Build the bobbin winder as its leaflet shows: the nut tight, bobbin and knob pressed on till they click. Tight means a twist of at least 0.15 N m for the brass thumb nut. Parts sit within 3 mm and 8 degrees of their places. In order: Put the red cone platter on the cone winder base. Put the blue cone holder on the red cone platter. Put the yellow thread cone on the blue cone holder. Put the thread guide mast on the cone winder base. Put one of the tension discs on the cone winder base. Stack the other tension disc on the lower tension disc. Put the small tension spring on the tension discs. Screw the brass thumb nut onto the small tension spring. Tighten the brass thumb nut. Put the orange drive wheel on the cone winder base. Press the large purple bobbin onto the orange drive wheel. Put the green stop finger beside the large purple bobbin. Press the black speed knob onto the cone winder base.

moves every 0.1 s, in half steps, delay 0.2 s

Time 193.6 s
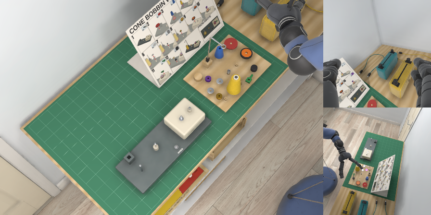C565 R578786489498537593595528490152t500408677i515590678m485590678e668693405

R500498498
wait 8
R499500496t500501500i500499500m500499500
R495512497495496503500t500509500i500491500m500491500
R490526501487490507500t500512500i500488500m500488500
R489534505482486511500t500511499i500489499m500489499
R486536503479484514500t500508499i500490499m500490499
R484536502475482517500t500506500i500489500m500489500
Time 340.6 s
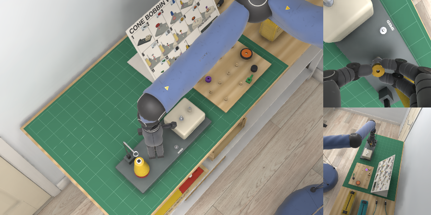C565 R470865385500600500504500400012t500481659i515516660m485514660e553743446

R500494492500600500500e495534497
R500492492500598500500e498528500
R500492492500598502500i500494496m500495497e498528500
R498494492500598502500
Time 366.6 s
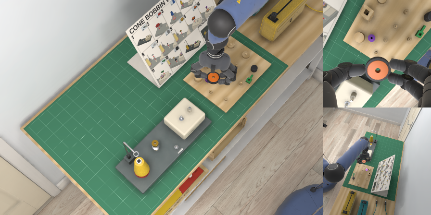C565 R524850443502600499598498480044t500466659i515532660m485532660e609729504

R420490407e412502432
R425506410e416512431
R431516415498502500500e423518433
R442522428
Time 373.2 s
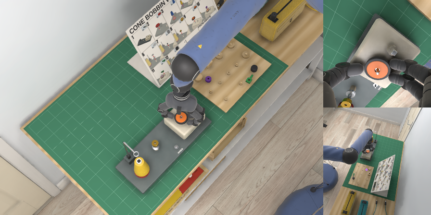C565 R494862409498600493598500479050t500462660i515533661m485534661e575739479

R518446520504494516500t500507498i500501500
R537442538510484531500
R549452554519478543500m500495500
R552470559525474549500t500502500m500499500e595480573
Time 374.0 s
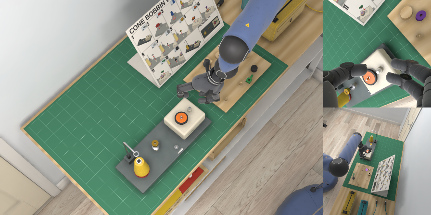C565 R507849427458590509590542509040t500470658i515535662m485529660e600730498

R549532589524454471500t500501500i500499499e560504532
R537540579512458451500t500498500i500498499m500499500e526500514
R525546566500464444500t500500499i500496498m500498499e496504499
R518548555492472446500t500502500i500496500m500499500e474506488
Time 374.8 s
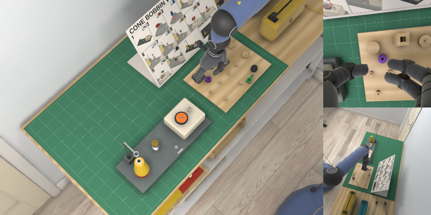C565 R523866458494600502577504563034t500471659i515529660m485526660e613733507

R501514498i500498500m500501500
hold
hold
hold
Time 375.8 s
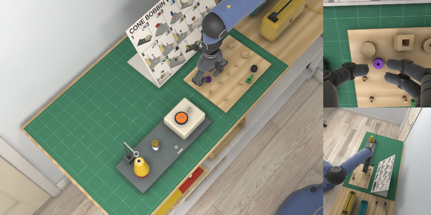C565 R523874460500600500575500567031t500473658i515526660m485526660e608737505

R501514498t500504500i500495500m500495500
Rt500503500i500495500m500495500
R501500498t500503500i500495500m500495500
Rt500503500i500495500m500495500
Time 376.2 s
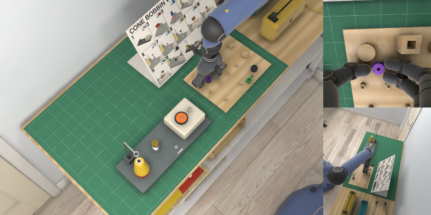C565 R523879460500600500575500567023t500476658i515522660m485522660e607740505

Rt500503500i500495500m500495500
Rt500499500i500495500m500500501
Rt500502498i500498499m500498499
Rt500506496i500496497m500496497
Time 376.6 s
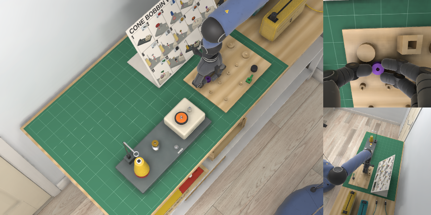C565 R523879460500600500575500567015t500479659i515517660m485516660e607740505

hold
R501494496t500505498
R498480492500504500500t500505498m500496498
R494462483500506500500t500506498i500494497m500494498e494482493
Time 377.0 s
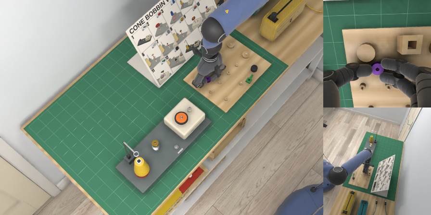C565 R523879460500600500575500567014t500480657i515517660m485516660e607740505

R483444465502514500500t500507498e481474484
R470432446502524500500i500493497m500494497e469472475
R461428429504534499500t500507497m500493496e453472462
R457426422504542501500t500508496i500492496m500492496e447470456
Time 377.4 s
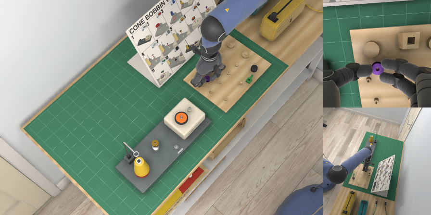C565 R521872456500600501578500562014t500480658i515517660m485516660e605736503

R454426417504548501500i500491495
R451430413504550501500
R450442410504550501500e431468431
R449452406504548501500e427452416
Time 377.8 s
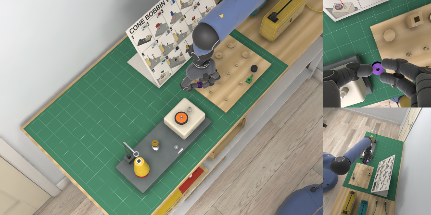C565 R512857440500600503593499536014t500480658i515517660m485516660e595729494

R449468406504542501500e429468417
R454488409502536501500e431500425
R465516428502528501500
R477532450500518502500
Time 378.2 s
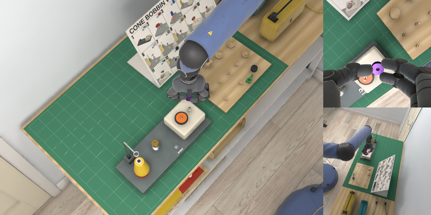C565 R501847421501600507600499501014t500480658i515517660m485516660e580721477

R491534473500510502500
R499524488
R501510496
hold
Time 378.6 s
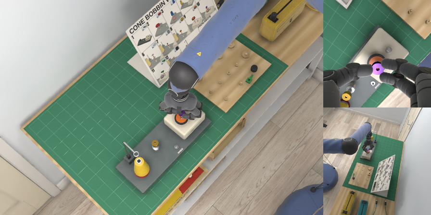C565 R495853410502600508599499486014t500480658i515517660m485516660e570726468

R501498498
hold
hold
hold
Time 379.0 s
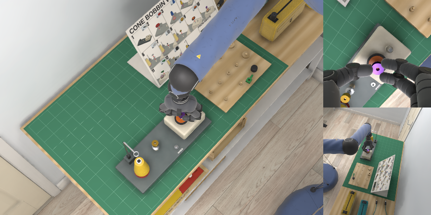C565 R495854409501600508599500486014t500480658i515517660m485516660e570727468

R501498498498500499500
R499500496495500495500
R500502498495500495500
R501504498
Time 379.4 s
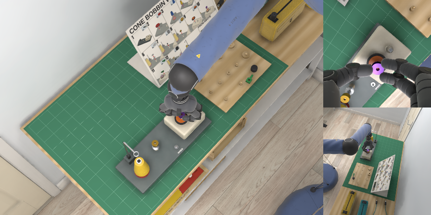C565 R495855409502600506599499486014t500480658i515517660m485516660e570727468

hold
R501502498
R501502498
R501506498
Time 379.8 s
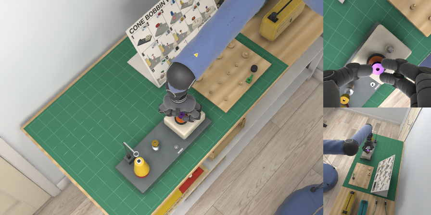C565 R495856409504600505599497486014t500480658i515517660m485516660e570729469

R501508498
R501508498
R501504498
R501504498
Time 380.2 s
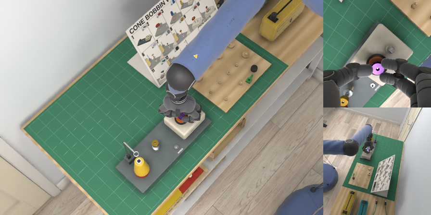C565 R495858409504600505599497486014t500480658i515517660m485516660e569730469

R501504498
R501506498
hold
hold
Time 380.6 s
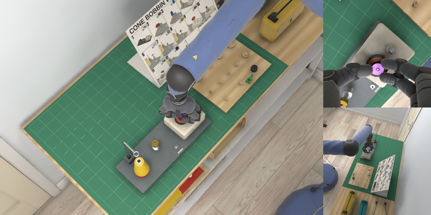C565 R495859409504600505599497486014t500480658i515517660m485516660e569731468

R501498498t500508497i500490494m500491495
hold
hold
hold
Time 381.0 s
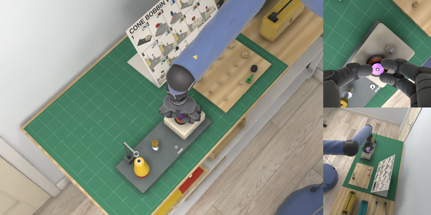C565 R495859409504600504599497486014t500480658i515516660m485516660e569731469

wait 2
R501502498t500509496
R501506498t500510496i500489494m500490495
R501508498i500489493
R501512498m500490495
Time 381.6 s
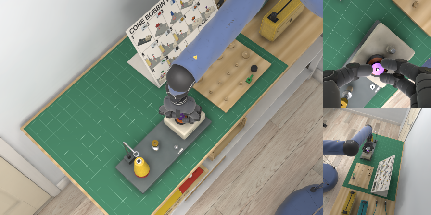C565 R495859409504600505599497486014t500480658i515516660m485516660e569731469

R501514498
hold
R501512498
hold
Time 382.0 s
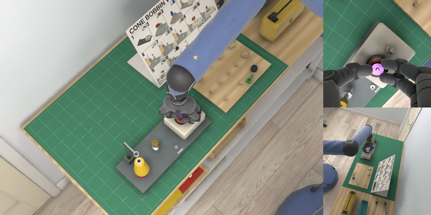C565 R495860409503600505599497486014t500480658i515517660m485516659e569732469

R501508498t500511494i500490496m500490496
R501504498
R501500498
R501496498
R501494498500500500500
R501492498
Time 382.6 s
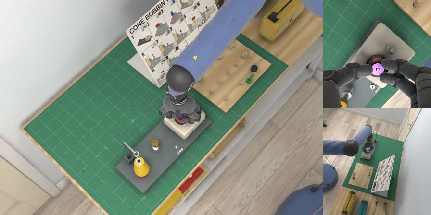C565 R495859409504600504599497486014t500480658i515517660m485516659e569732468

hold
hold
hold
R501496498
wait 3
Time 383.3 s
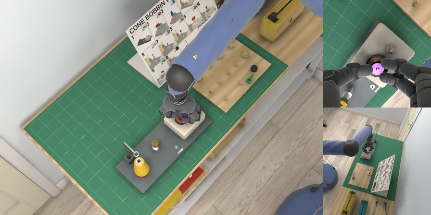C565 R495859409504600504599497486013t500480658i515516661m485516660e569731469

hold
Rt500511494i500489494
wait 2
R501494498t500508496i500492495m500493496
R501492498t500502499i500498499m500498499
R501492498500502500500t500499500i500501500m500501500
R501492498t500497500i500503500m500502500
Rt500496500i500504500m500504500
Rt500494500i500507500m500508500
R501498498t500497500
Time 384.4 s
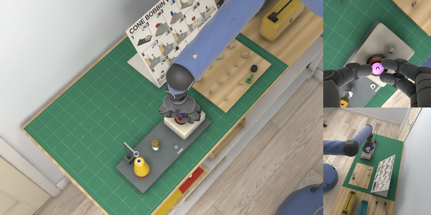C565 R495858409504600504599497485016t500479658i515517661m485516660e569731469

hold
R503494497t500499500i500502499m500503500
R506476499500500502500i500502499
R512460505502500508500t500499500
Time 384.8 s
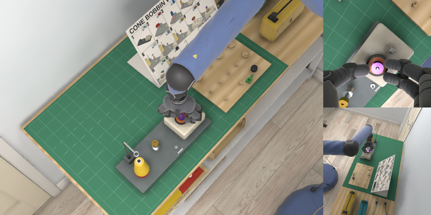C565 R495858409504600504599497485027t500474658i515524661m485524660e569731469

R536462520504502524500e557462554
R562476534504506540500e591470590
R576484540505508550500e605492603
R577490542506508556500e606512601
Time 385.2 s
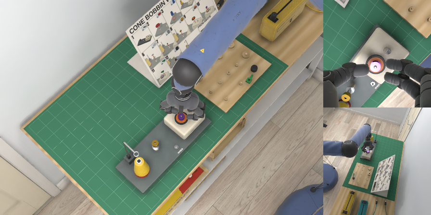C565 R498853412496600506599505484030t500473658i515526660m485525660e576726474

R574494541509508558500e597526589
R574498541508510556500e588536577
R579498542507512550500
R591502551505516534500
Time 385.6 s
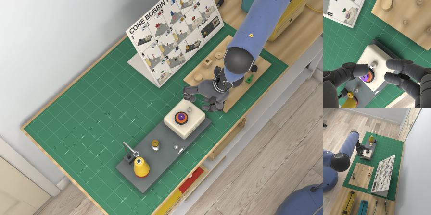C565 R512851421458590512588544480030t500473658i515526660m485526660e597726495

R603506563502518514500e584528555
R605510570497520495500e593510550
R603516573491522480500e604510550
R592520569484522461500e607516549
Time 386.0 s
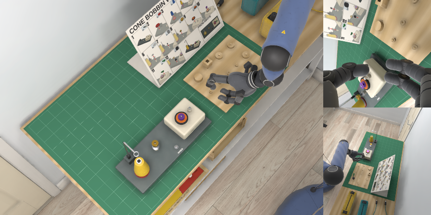C565 R531851433438576520571565473030t500473658i515526660m485526660e614732507

R583526566478518446500e599512539
R575534559472516439500e577508526
R567542553473514441500
R557550543475512451500
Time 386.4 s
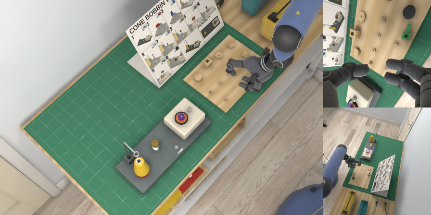C565 R552856448461590518579543456030t500473658i515526660m485526660e636734517

R543556532480510462500
R525548518488506478500
R510534506496502491500
R504516499
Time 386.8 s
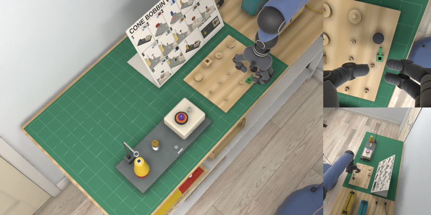C565 R565867457496600502583505445030t500473658i515526660m485526660e643739520

hold
hold
hold
R501508498500502498500
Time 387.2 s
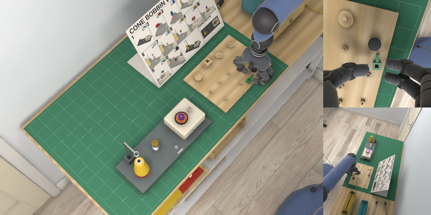C565 R567872458500600500583500444030t500473658i515526660m485526660e642741520

R499520496500504498500
R499526496500504500500e497526503
R501528498t500505500i500496500m500495499e503538505
R504522499i500495500e505534505
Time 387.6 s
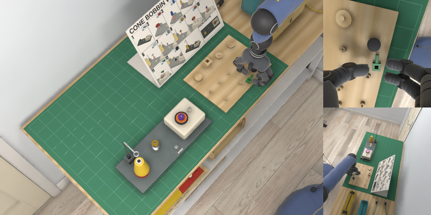C565 R566874458501600500582499442030t500473658i515526660m485526660e641742520

R501514498t500505500i500495500m500495500
Ri500495500m500495500
R501500496t500502500i500495500m500495500
Rt500502500i500495500m500495500
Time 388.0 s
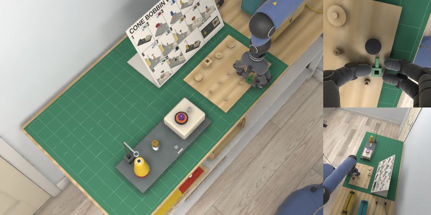C565 R567879458501600500581499442021t500478658i515522660m485521660e641748521

Rt500499500i500495500m500495500
Rt500498500i500495500m500501500
Ri500495500
Rt500501500i500500499m500499500
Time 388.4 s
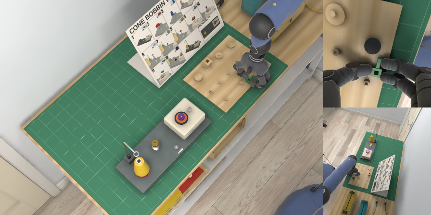C565 R567880458500600500581500442015t500479659i515516660m485516660e641748521

Rt500504499i500500499m500496499
Rt500506498i500499499m500495498
Ri500497499m500495498
R500494498
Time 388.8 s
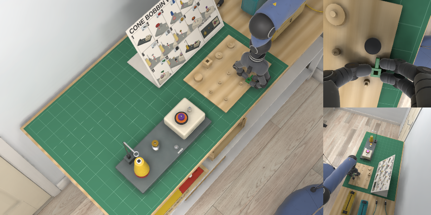C565 R566880458500600500581500442014t500478659i515514660m485516660e641748521

R495478495502494500500t500505498i500496499m500495498
R485458489502482500500m500495498
R467438477500456498500
R450428467500432498500e453454477
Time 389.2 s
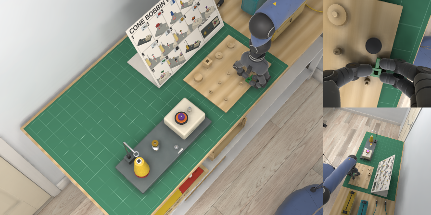C565 R566878458500600500582500443012t500480659i515513660m485516660e640747521

R438428460500416498500
R436436459500408498500
R436446459500404498500e436460467
R438454460500404498500e435458463
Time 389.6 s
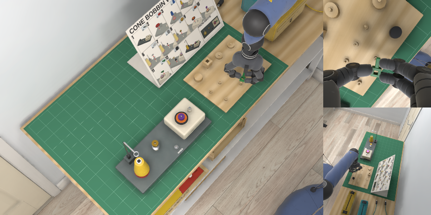C565 R556865452501600500599499485012t500480659i515513660m485515660e631738516

R440462460500404498500e436462461
R438466458498404499500e441470462
R438472458498404499500e440474460
R437474456496404501500e442474457
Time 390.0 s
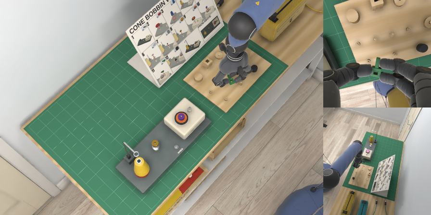C565 R542855444503600500584498554012t500480659i515513660m485515660e617729508

R437476456496404501500e443472455
R437476454496404501500e439472447
R434476453496404501500
R429478450496404499500
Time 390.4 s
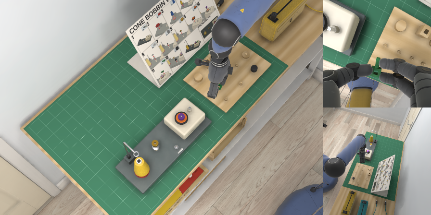C565 R528850435504600499527500596012t500480659i515513660m485515660e603722498

R425490447496406499500
R425506447496412501500e428488430
R444516461499436502500
R467520475499462502500e464490456
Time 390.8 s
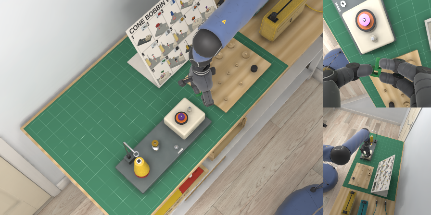C565 R512846425505600498458504591012t500480659i515513660m485515660e589716484

R479524483499474502500e469460442
R483524482499478502500e464422408
R489520488499484502500e471436421
R495520495498492500500e483476457
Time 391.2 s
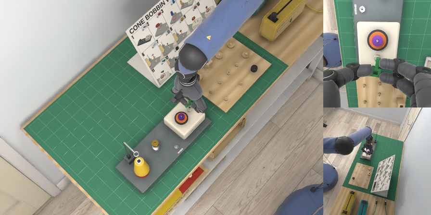C565 R503851419506600499428505570012t500480659i515513660m485515660e579711471

R500516500498496500500e490500486
hold
hold
hold
